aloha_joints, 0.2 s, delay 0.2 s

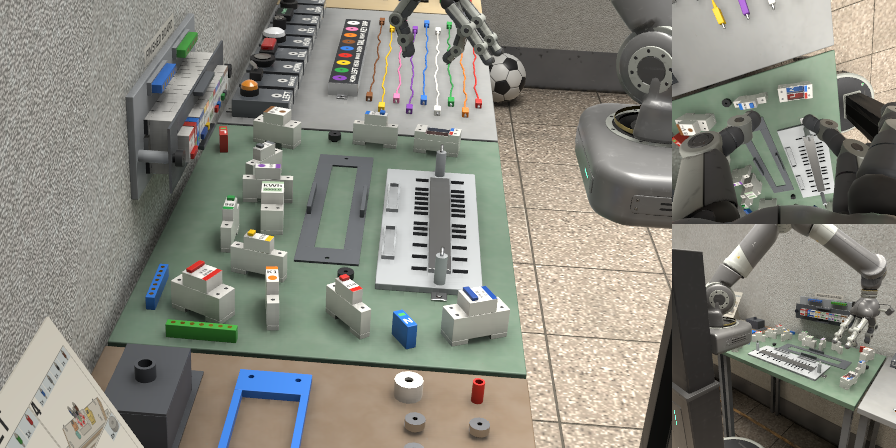R joints 32 34 -30 94 0 67 113, 397 -466 202, -1 0 -100, -95 33 1, 57, tips 0 -44 176, 30 123 158, 0 36 177, -30 123 158. Torso joints 821. Camera 417 1530 837, 7 -89 -45, -100 -9 4
[0.560, 0.587, -0.517, 1.643, 0.002, 1.176, 1.970, 0.37, 0.000, -0.044, 0.176, 0.030, 0.123, 0.158, 0.000, 0.036, 0.177, -0.030, 0.123, 0.158, 0.821]

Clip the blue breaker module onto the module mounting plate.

[0.546, 0.728, -0.443, 1.502, 0.025, 1.160, 1.893, 0.42, 0.000, -0.044, 0.176, 0.030, 0.124, 0.157, 0.000, 0.042, 0.178, -0.030, 0.124, 0.157, 0.821]
